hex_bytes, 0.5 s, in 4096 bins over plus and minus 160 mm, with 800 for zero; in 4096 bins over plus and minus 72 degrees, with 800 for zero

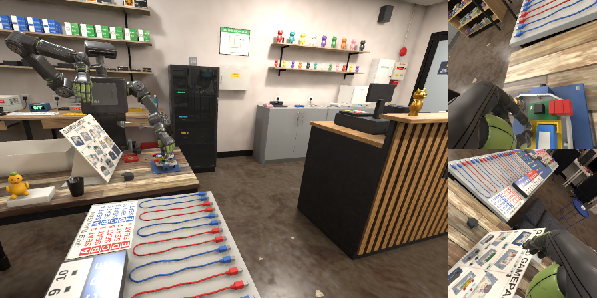R -710 137 1132, 0 100 0, 41 0 -91, 96, tips 15 -12 123, 21 106 124, 4 106 125, -13 107 122, -28 104 102. L -317 439 1121, -1 100 1, -78 -1 62, 0, tips 14 -37 123, 16 -60 124, 7 -43 68, -9 -40 60, -21 -40 54. Base. Camera 1244, 1 32 95, 100 -4 0

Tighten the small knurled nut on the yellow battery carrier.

7FA80280180080080000080080080080080080080080080080080080080080080080E7EE80A8017F9A57FFF8008008007FA80C8028017FF7DE7F77F07E37FA7F77E2800800800
